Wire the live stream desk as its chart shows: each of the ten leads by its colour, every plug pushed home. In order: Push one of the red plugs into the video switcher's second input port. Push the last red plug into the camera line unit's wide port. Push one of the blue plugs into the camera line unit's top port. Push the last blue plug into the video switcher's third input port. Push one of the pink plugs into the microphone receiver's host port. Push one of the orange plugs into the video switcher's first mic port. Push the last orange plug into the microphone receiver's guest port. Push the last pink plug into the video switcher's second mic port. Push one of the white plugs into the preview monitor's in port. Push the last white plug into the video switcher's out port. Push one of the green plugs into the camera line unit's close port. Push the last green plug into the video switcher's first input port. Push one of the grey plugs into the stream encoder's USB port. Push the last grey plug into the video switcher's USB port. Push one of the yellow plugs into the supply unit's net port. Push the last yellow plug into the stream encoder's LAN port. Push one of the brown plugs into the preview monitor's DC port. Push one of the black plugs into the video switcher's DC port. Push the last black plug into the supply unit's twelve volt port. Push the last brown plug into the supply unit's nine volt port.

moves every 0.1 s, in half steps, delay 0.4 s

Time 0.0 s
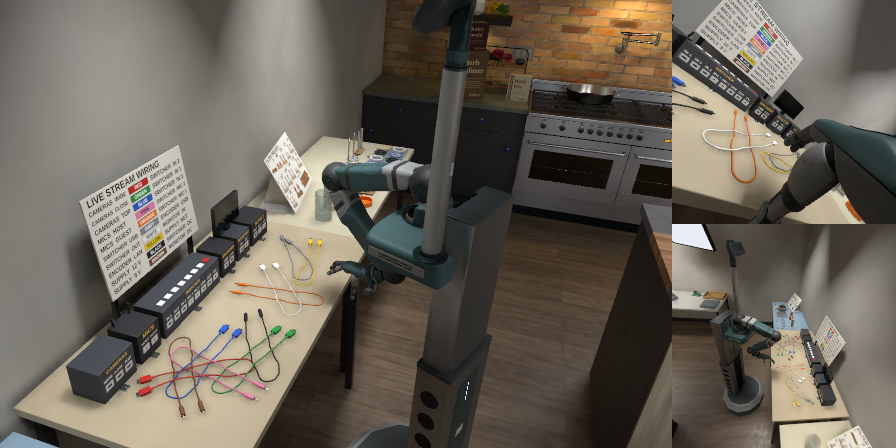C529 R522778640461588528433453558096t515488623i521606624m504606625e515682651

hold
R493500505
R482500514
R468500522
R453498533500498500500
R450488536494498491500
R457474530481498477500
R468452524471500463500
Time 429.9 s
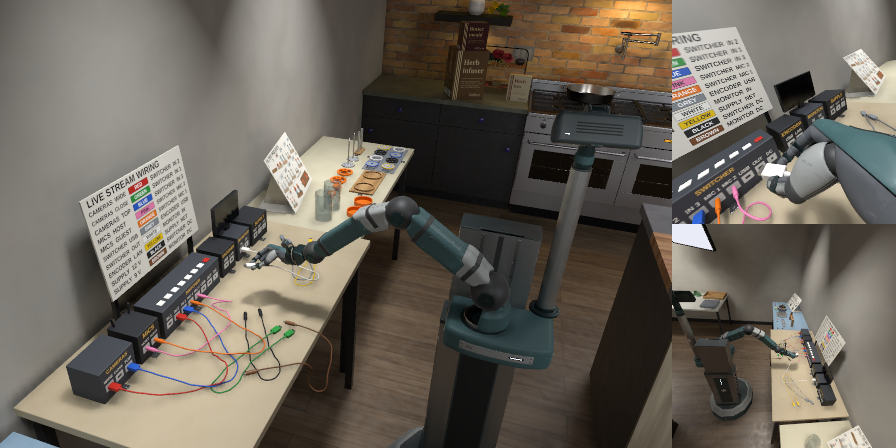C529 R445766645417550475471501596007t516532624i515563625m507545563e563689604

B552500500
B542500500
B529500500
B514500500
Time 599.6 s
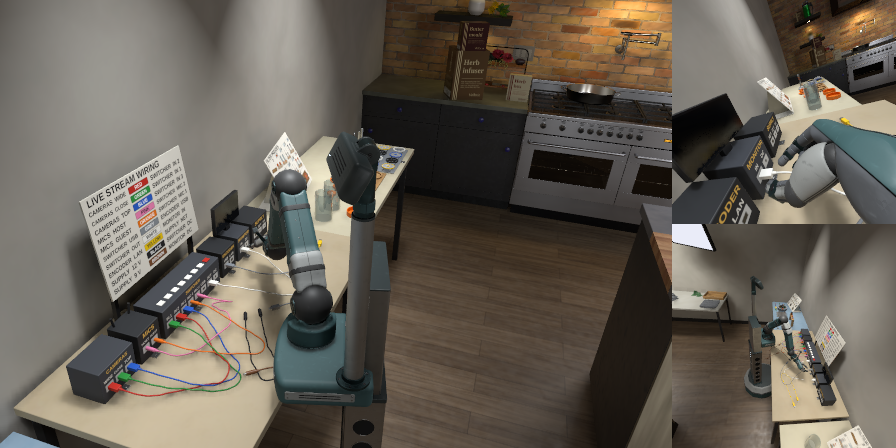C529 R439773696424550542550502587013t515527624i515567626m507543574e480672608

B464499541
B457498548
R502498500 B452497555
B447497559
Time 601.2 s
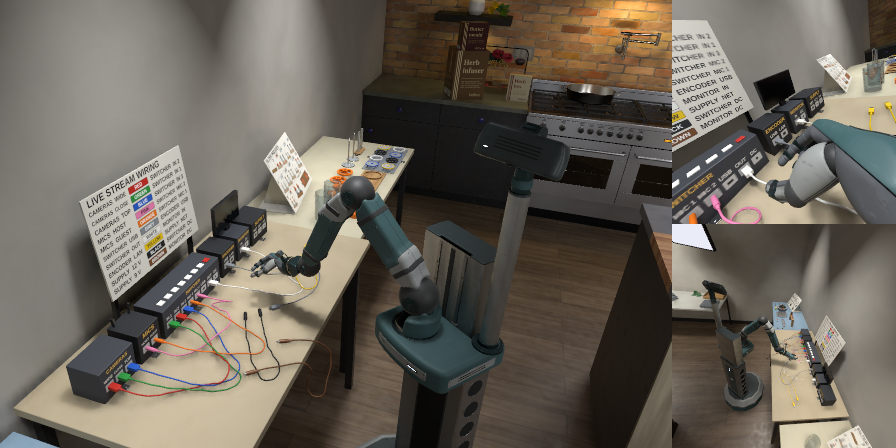C529 R446773646414550489488502599013t515527624i515567626m507543574e532672600

B437495570
B441496565
B444496560
B449497555
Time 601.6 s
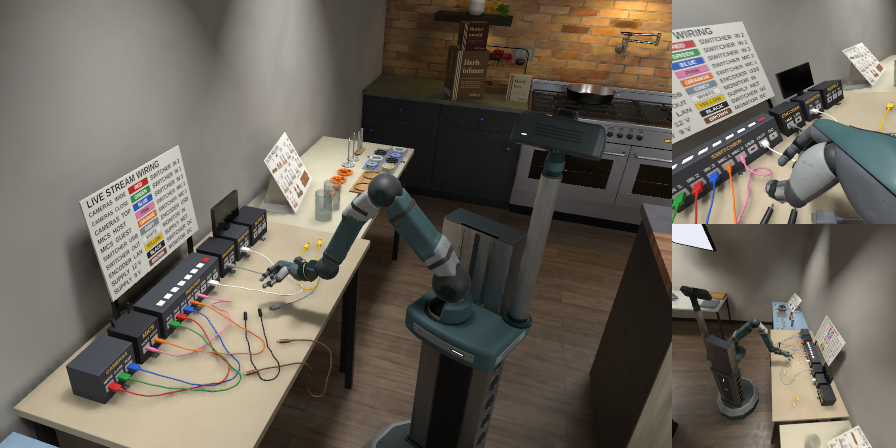C529 R458773631419550469465502594013t515527624i515567626m507543574e551672606

B454497549
R498500500 B460498543
B466498536
B473498529
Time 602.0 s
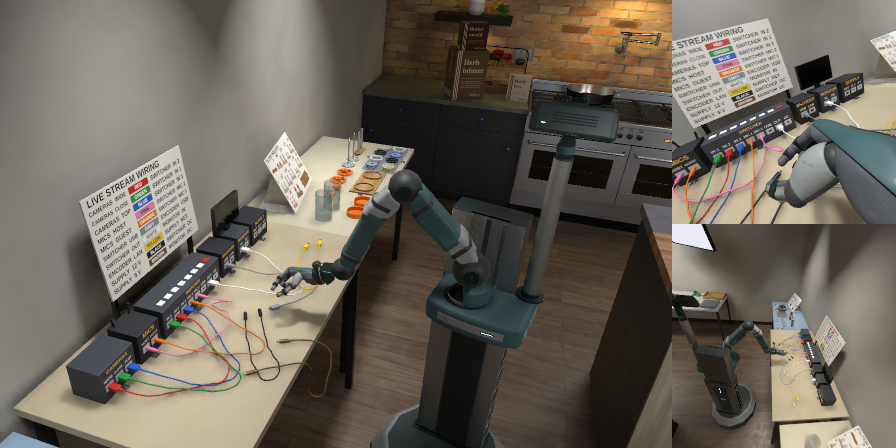C529 R469773620427550453447502584013t515527624i515567626m507543574e566672615

B480499521
B486499513
R498502500 B493499508
hold
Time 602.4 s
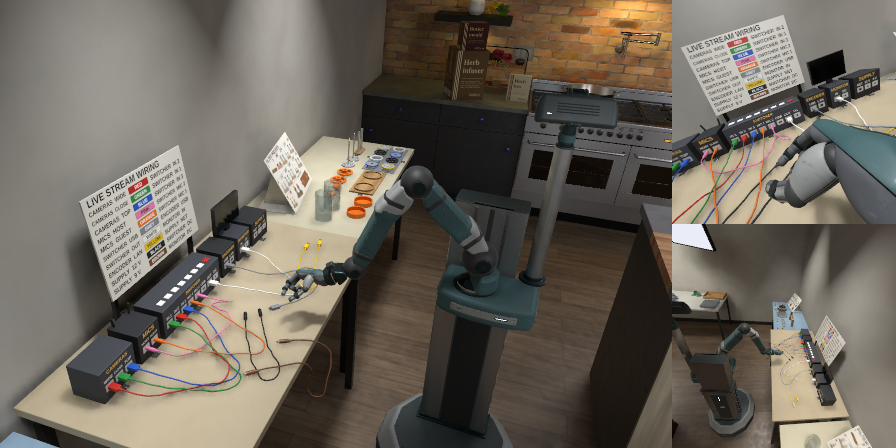C529 R479773614434550443436502576013t515527624i515567626m507543574e575672622

hold
hold
hold
hold
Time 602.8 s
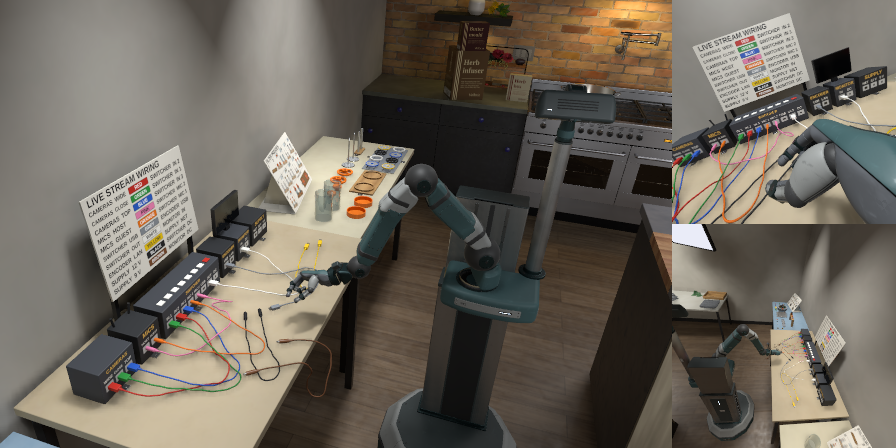C529 R482773614437550441432502574013t515527624i515567626m507543574e578672626

hold
hold
hold
R499512527498506502500t500496500i500503500 B500500500
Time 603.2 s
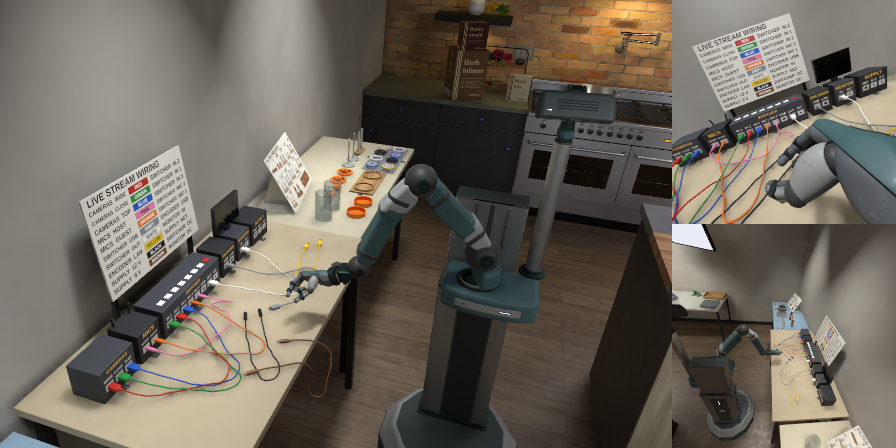C529 R482773613437550441432502573013t515527624i515567626m507543574e578672626

R498524557499512504500
R496540590499518504500i500503500
R495552613497522507500
R494558621498524509500
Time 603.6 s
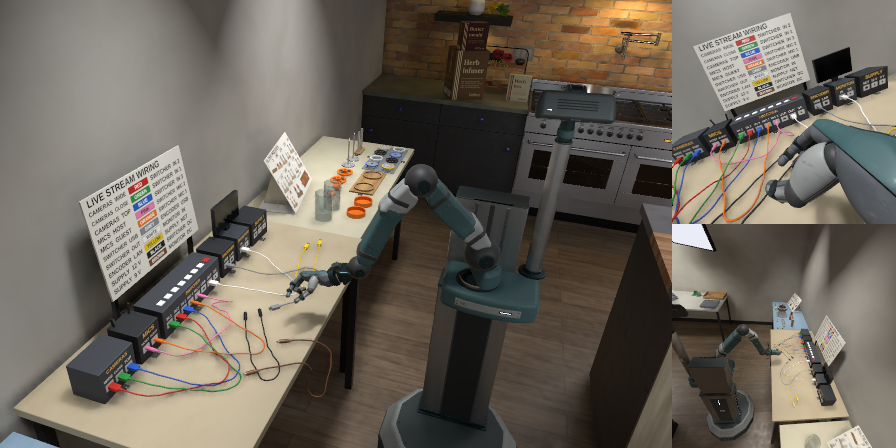C529 R482773613437550440432502573013t515527624i515567626m507543574e578672626

R496558611498522509500
R498548578497516505500
R500538543498508502500
R502520520
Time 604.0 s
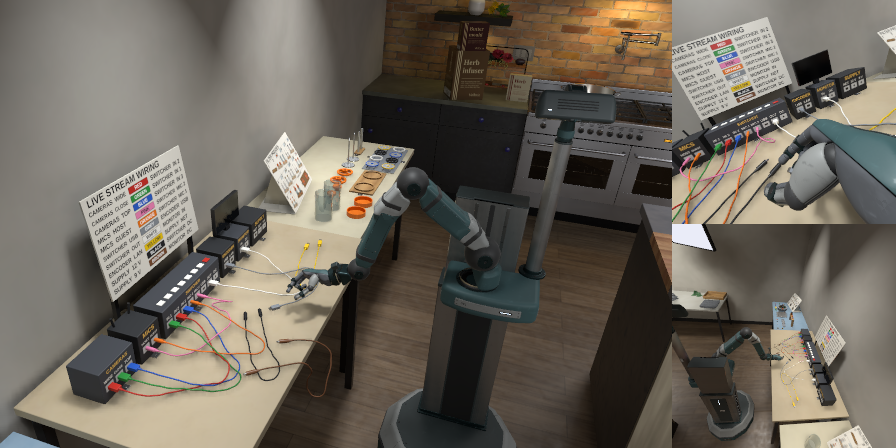C529 R481781630429547448441501581018t515523624i515570626m507543574e571678633

hold
R501500504
R500500502500500500500
hold
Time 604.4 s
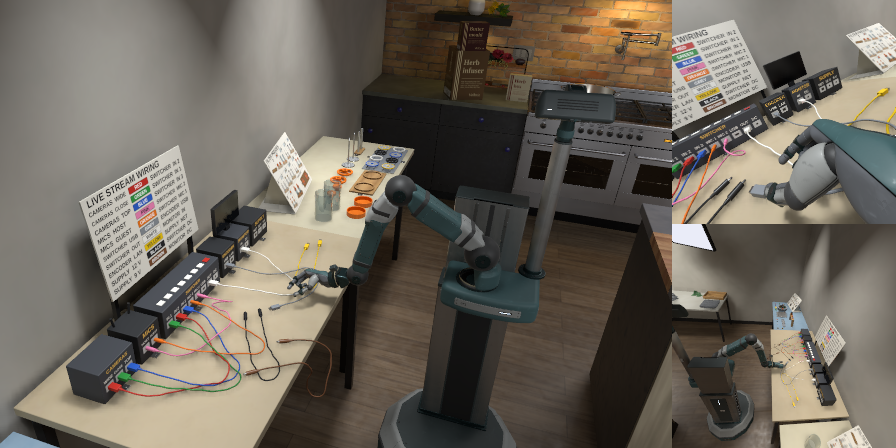C529 R480791647421543456451500587018t515523624i515570626m507543574e565688641

hold
R477510486498498502500
R452524472498494502500
R443540466498494502500
R447544467496494503500
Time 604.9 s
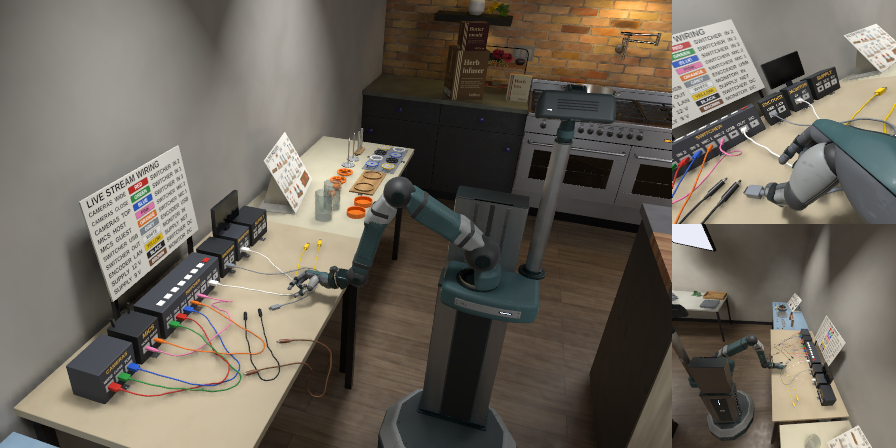C529 R480792648421543456452500587018t515523624i515570626m507543574e564689641

R465536478
R486524490
R498512498
hold
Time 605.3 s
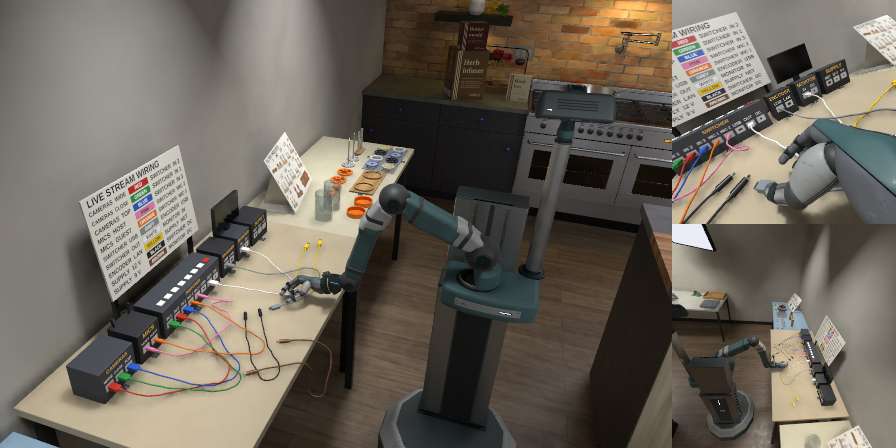C529 R472797643422541453449500586018t515523624i515570626m507543574e560696639

hold
Rt500504501i500495500
hold
Rt500505500i500494500
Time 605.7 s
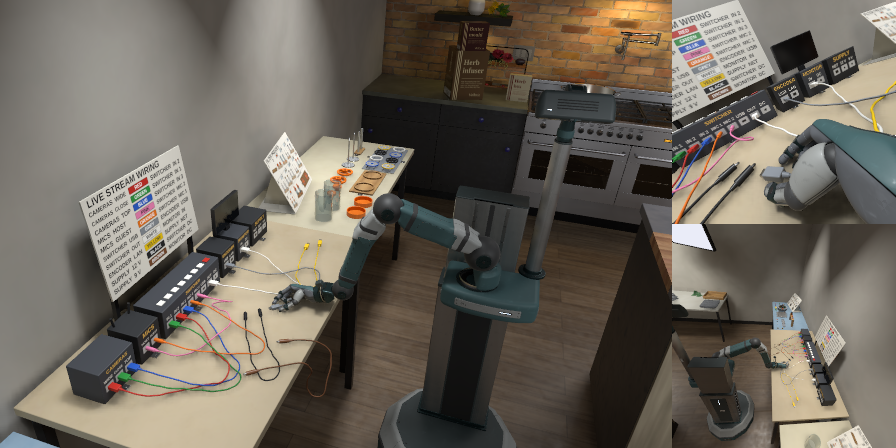C529 R467803640422540451447501585018t515523624i515570626m507543574e556703638

Rt500506500i500494500
Rt500506500i500494500
Rt500505500i500494500
Rt500505500i501494500
Rt500506498i501493498
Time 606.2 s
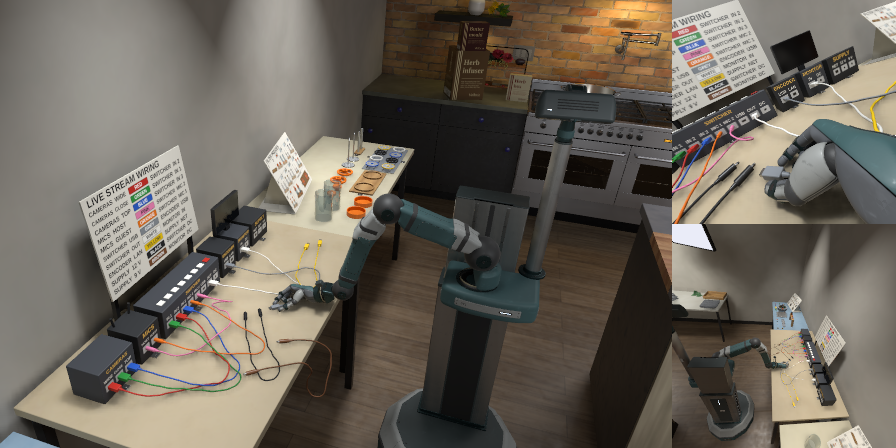C529 R467803640422540451447501585013t515527625i515566626m507543574e556703638

Rt501518495i503483494m500500497
Rt503528489i505473488
Rt503530488i505471487m500500497
Rm500500497
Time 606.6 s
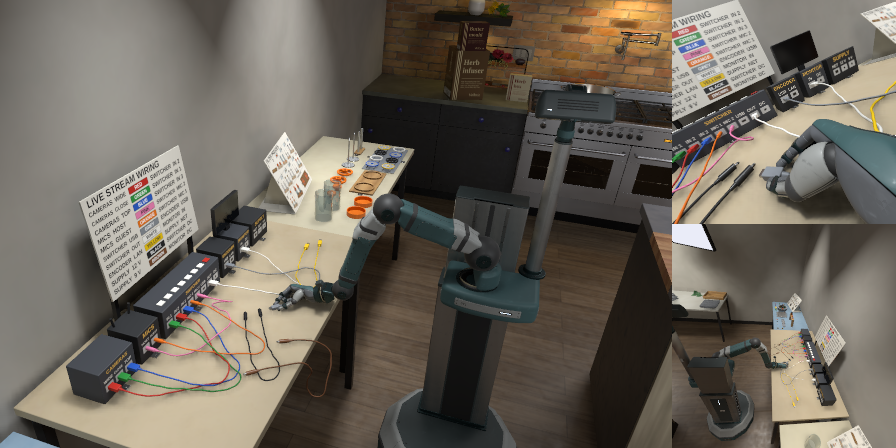C529 R467803640422540451447501585006t515531625i515560626m507543574e556703638

Rm500500497
Rm500500497
Rm500500497
hold
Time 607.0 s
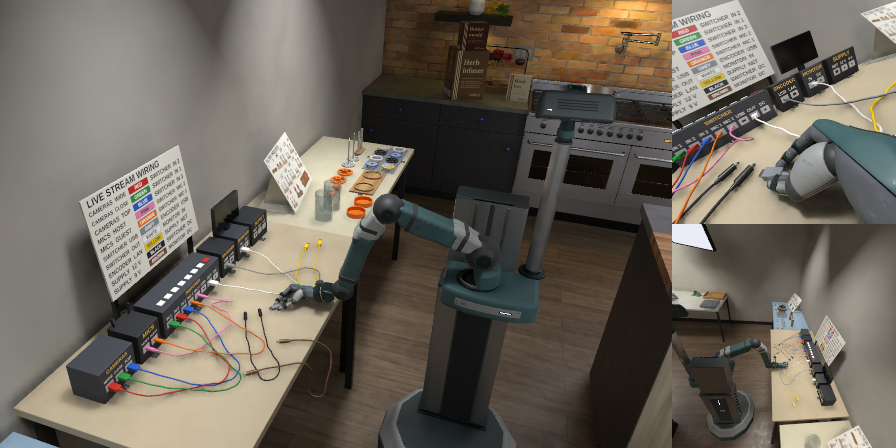C529 R467803640422540451447501585003t515533625i516558626m507543572e556703638

R500498500t503530488m500500497
R500488500
R500472500m500500497
R499452504
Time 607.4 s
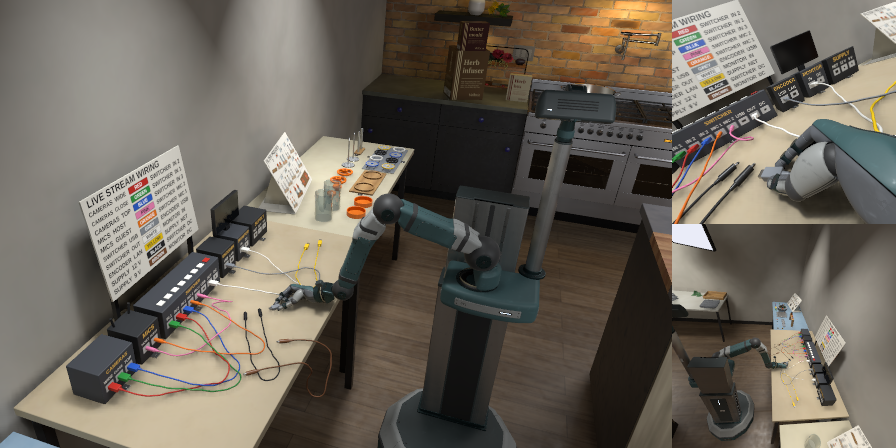C529 R467803640422540451447501585003t515533625i517558626m507544568e556703638

R498434511
R497420527500504500500m500501498
R494412546500508500500
R492412567500510500500
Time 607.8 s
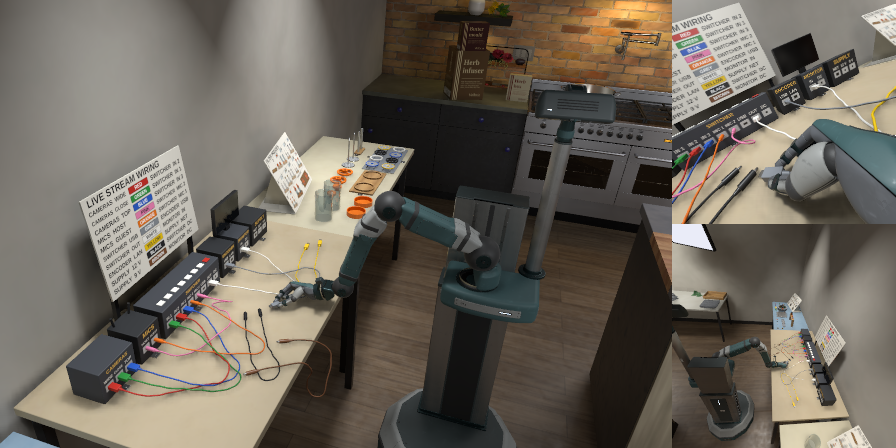C529 R467799641422540451447501585003t514534625i517559626m507544565e557700638

R491416583500514500500
R489426596500516500500
R489436604500516500500
R490446612500516500500
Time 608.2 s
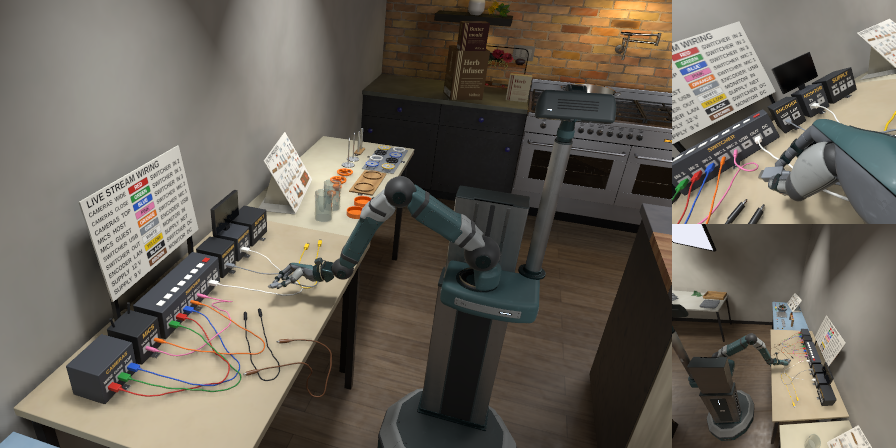C529 R466781648420540455451501587003t514534625i517559626m507545563e565688639

R489456616500518500500
R489480616500516500500
R490502610502516500500
R493516591502512500500
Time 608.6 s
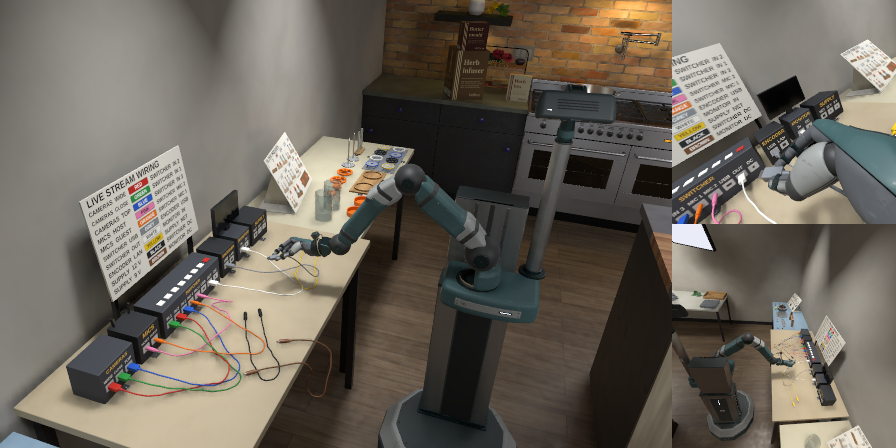C529 R463766669416540464461501592003t514534625i517559626m507545563e572680645

R498520564500508500500
R500514533500504502500
hold
hold
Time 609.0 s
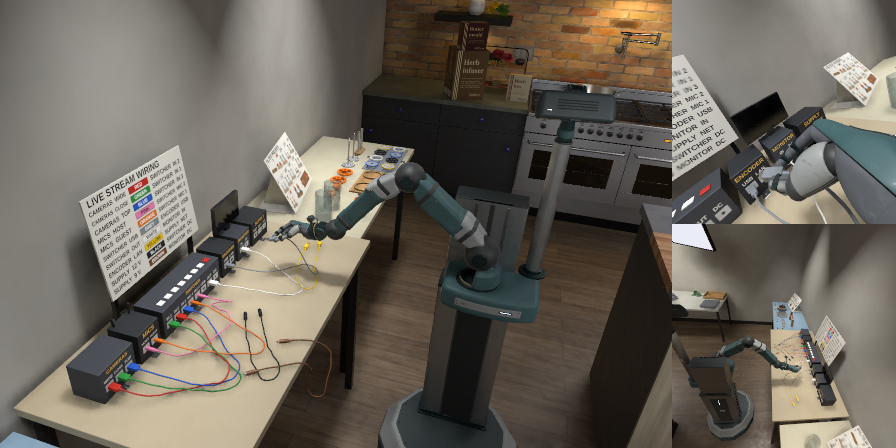C529 R461763693412540474472501596003t514534625i517559626m507545563e574681653

R502500502500500500500
hold
hold
B501500501
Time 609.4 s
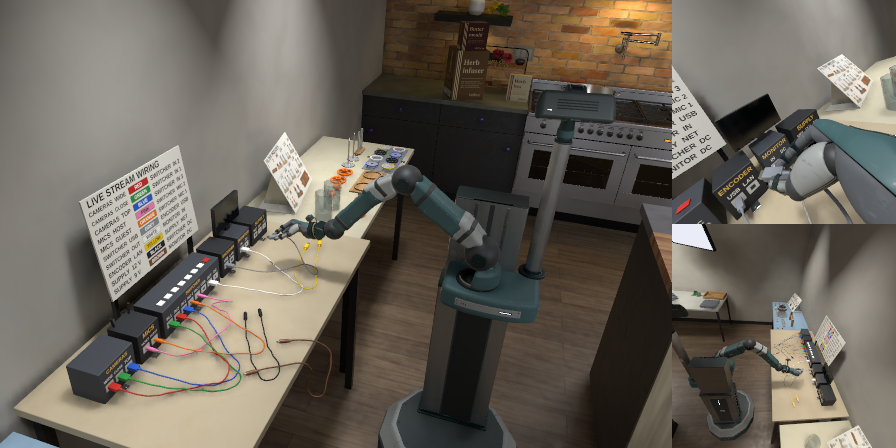C529 R460765699411540477475500597003t514534625i517559626m507545563e572685657

B507500508
B519500523
B533501540
R497498493 B545502556
R499498494 B553503565
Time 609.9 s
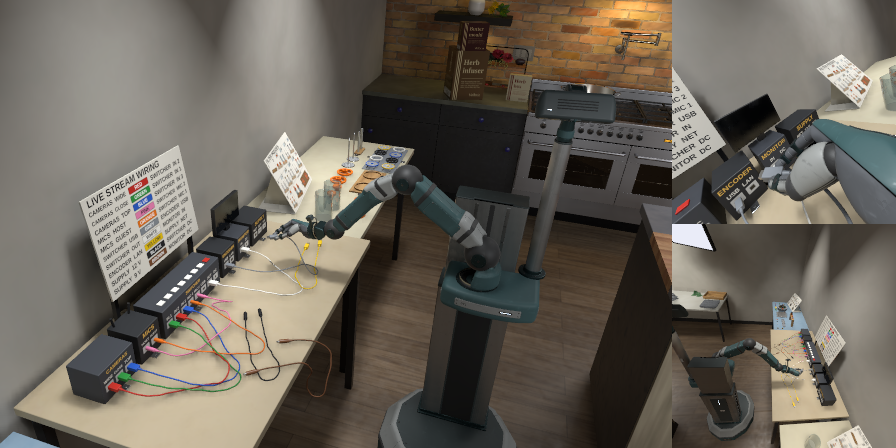C529 R460765699411540477475500597003t514534625i517559626m507545563e572685657

B558504570
B559504571
B557504568
B552504561
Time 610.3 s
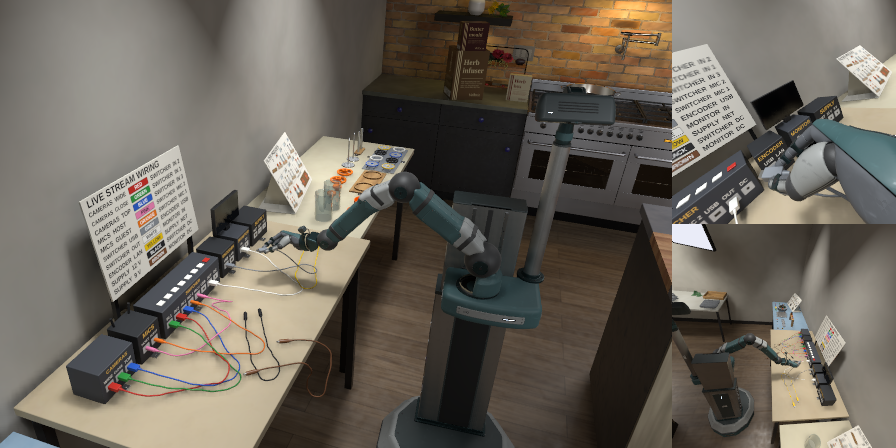C529 R452765668414540468465500594003t514534625i517559626m507545563e567685637

B544503551
B531502535
R501500506 B518501519
R499500506 B507501504
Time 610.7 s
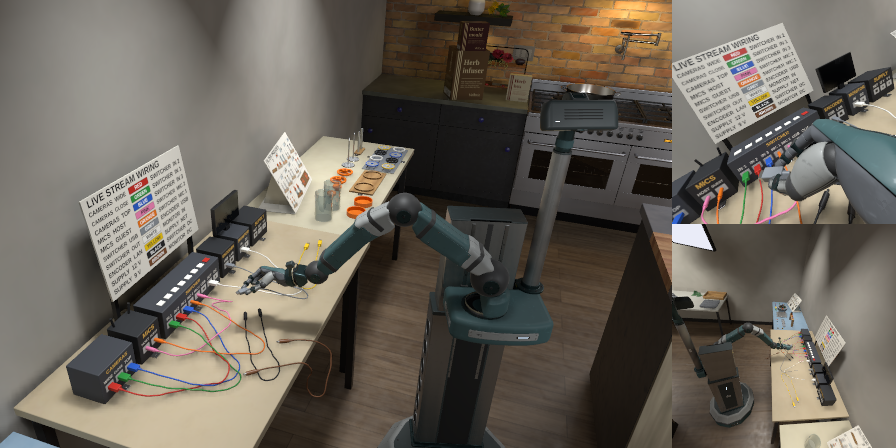C529 R445765603423540451446500584003t514534625i517559626m507545563e564685598

R499500504 B505501494
B509501487
B516501479
B522500471
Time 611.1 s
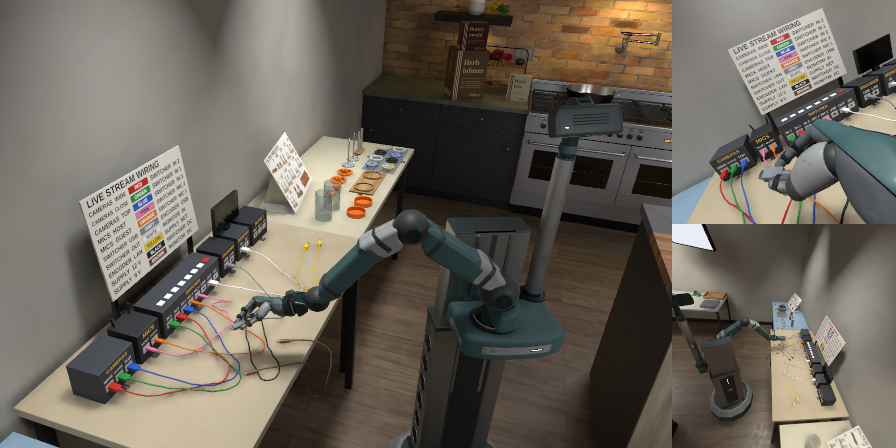C529 R447765567429540442437500578003t514534625i517559626m507545563e566685576

R500500500 B527500463
R500500502 B532499457
B537499451
R500500500500500500500 B542498445
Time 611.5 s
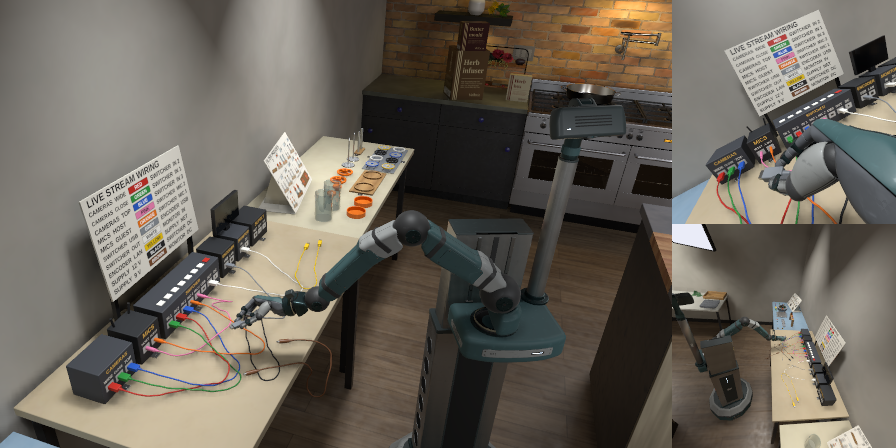C529 R447765569427540444439500580003t513534625i517559626m507545563e566685574

R500500500 B547498439
B551497434
B554497429
B558496426
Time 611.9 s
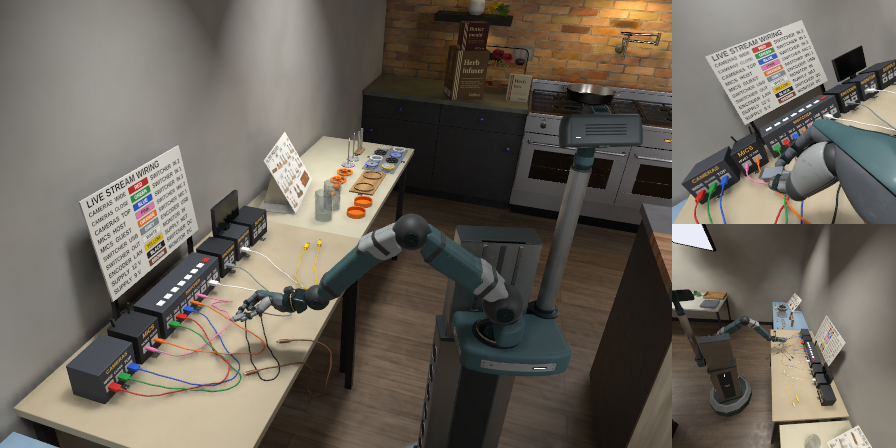C529 R446765578421540454449500586003t513534625i517559626m507545563e565685568

B561495422
R500500500 B563495419
B565495419
Rt506529488 B567494417
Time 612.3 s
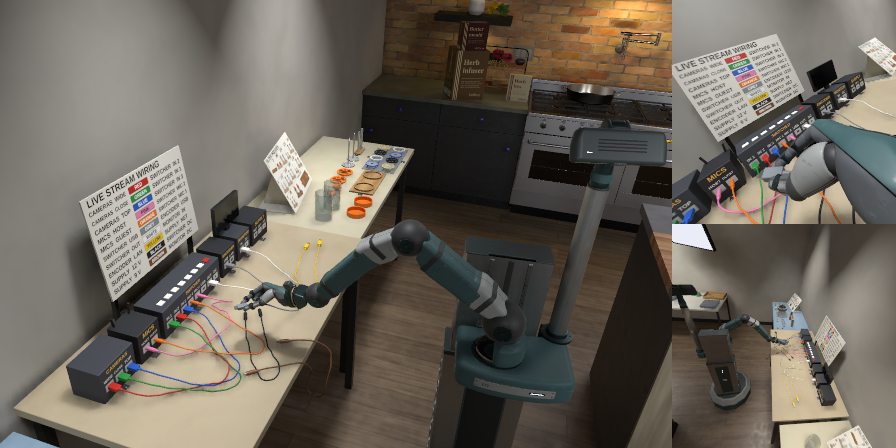C529 R448765592414540469466500594003t513534625i517559626m507545563e563685560

B568494415
B568494416
B568494418
B568494418
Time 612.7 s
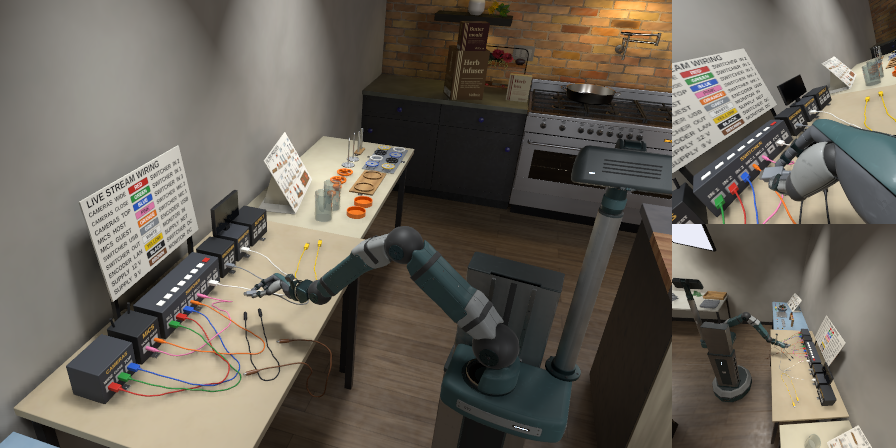C529 R453765609409540491490500599003t513534625i517559626m507545563e557685550

B567494419
B565494421
B563495425
B561495428
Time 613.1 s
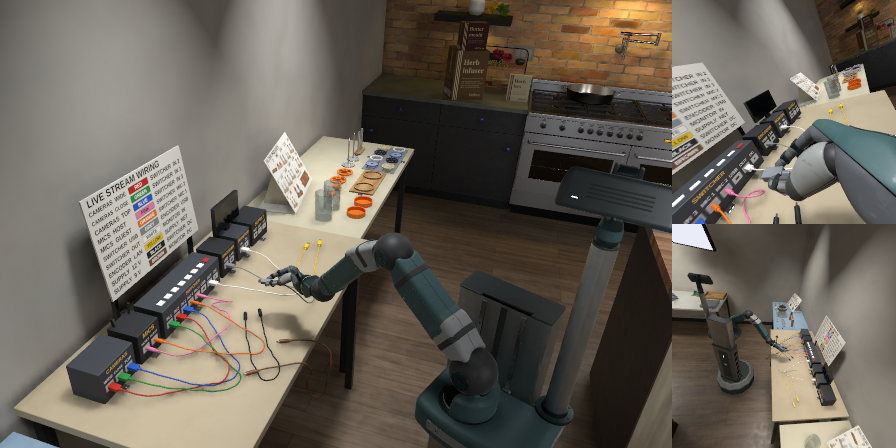C529 R464765625409540514516500599003t514534625i517559626m507545563e549685542

R498500500500500500500 B557495431
B554496434
B550496440
B546497444
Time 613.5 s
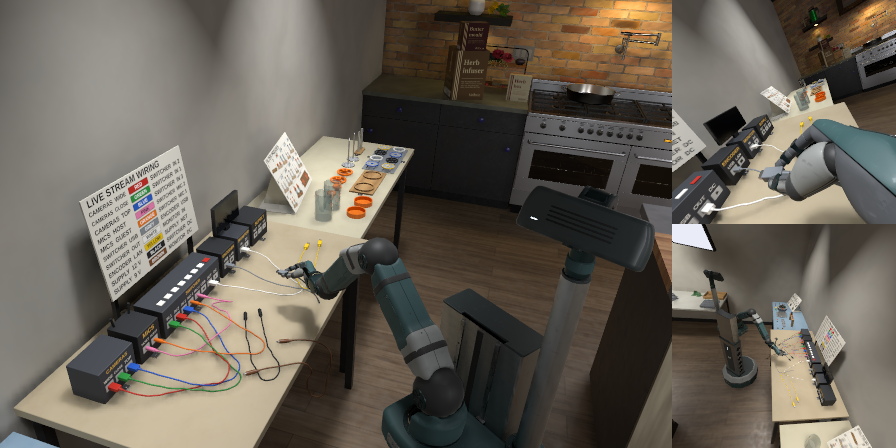C529 R477765637416540536539500592003t514534625i517559626m507545563e539685535

B542497450
R500500500 B538497456
B533498462
B527498470
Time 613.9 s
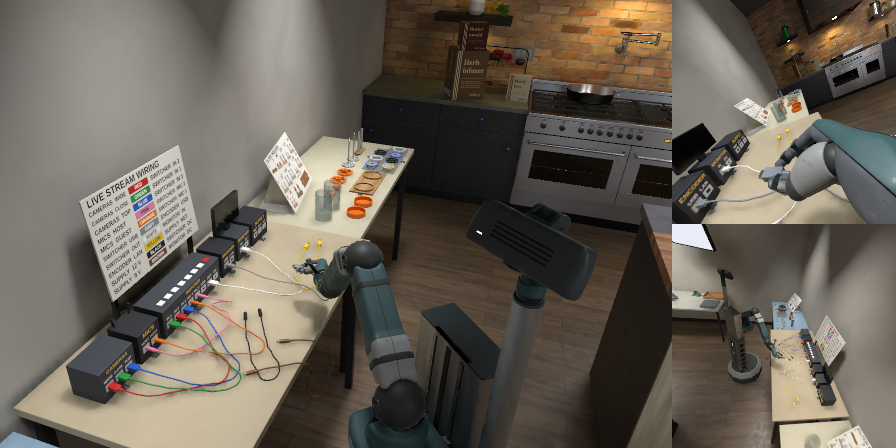C529 R489765644425540553557500582003t514534625i517559626m507545563e530685532

R500500500 B521499477
B516499484
R498500498 B510499490
B504499495
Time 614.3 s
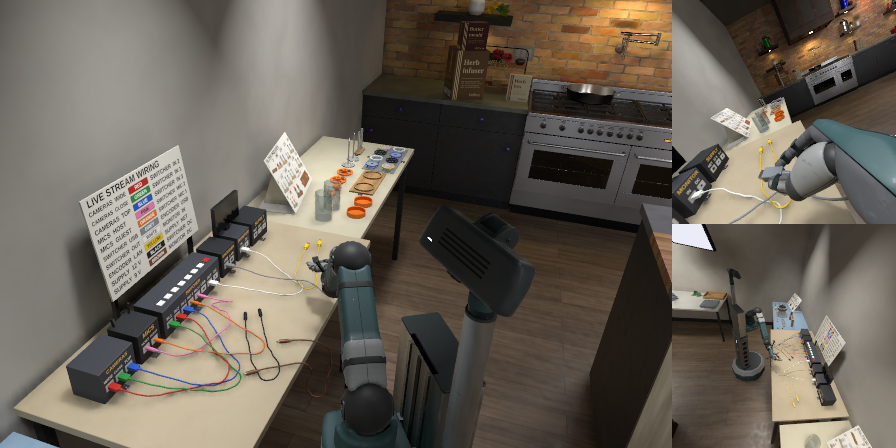C529 R499765648433540563569500573003t514534625i517559626m507545563e523685531

hold
hold
R500500500500500500500
hold
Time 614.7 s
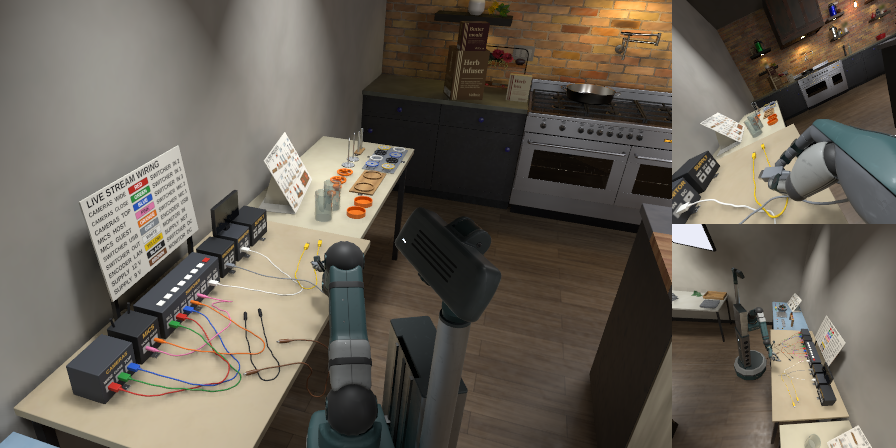C529 R502765649437540567573500569003t514534625i517559626m507545563e519685531

hold
hold
hold
hold
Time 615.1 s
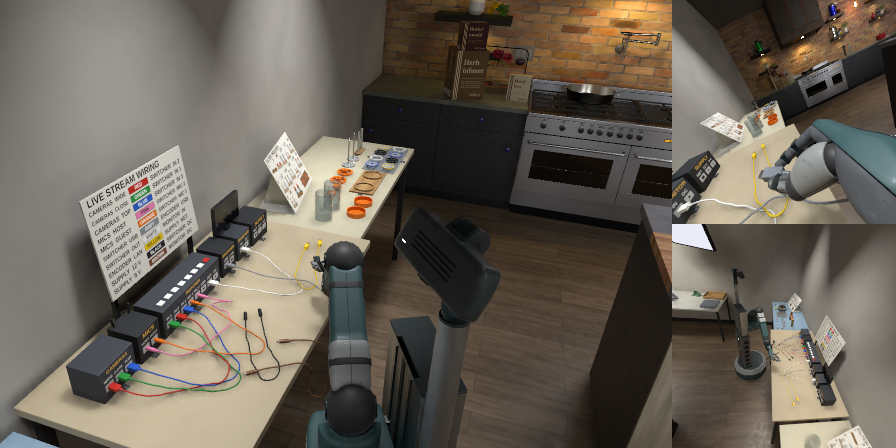C529 R502765649437540567573500569003t514534625i517559626m507545563e519685531

R477504498500496500500 B500500500
R451510499498492500500
R416518497496488501500
R394522497496484499500
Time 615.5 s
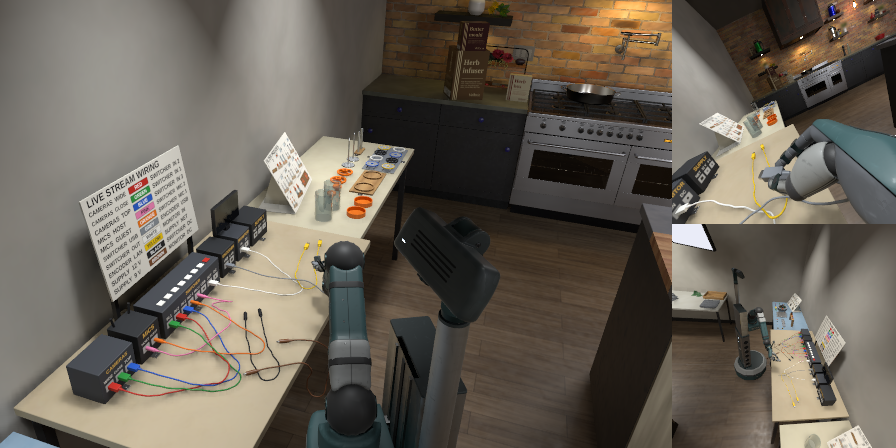C529 R502765649437540567573500569003t514534625i517559626m507545563e520685531

R379524496496482499500
R377524495494482499500
R377524495496482499500
R375524495496482499500
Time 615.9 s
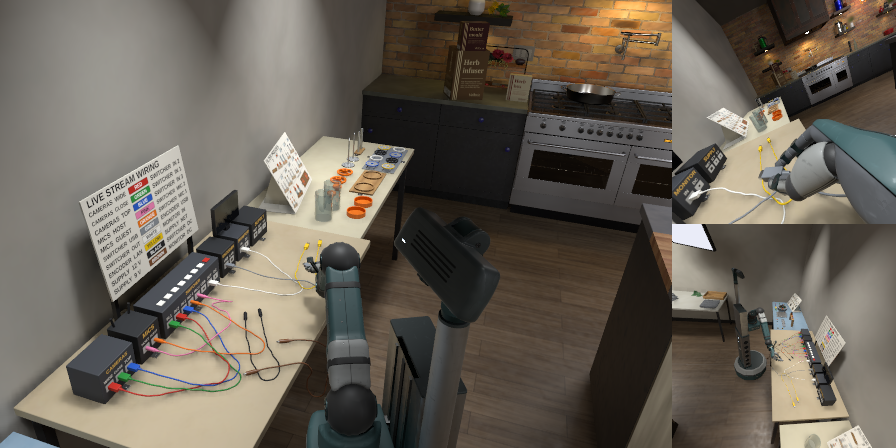C529 R492767648434541563569502572003t514534625i517559626m507545563e516687531

R375524495496482499500
R377524495496484499500
R377524495496484499500
R377524495496484499500
